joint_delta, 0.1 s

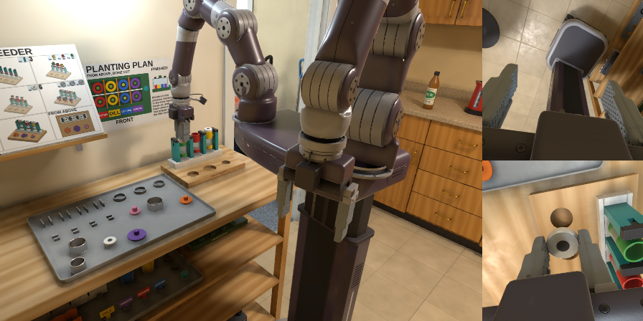R joints 79 29 26 106 2 20 -88, 130 -532 1075, 1 1 -100, 12 -99 0, 34. L joints 17 -15 34 125 0 37 0, 279 255 1214, -1 0 -100, 29 -96 0, 94. Torso joints 917. Base. Camera 651 559 1538, -54 -73 -42, -81 58 3

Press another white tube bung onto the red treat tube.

R571549473428483548446466 L499500500500498500502500 B500500500
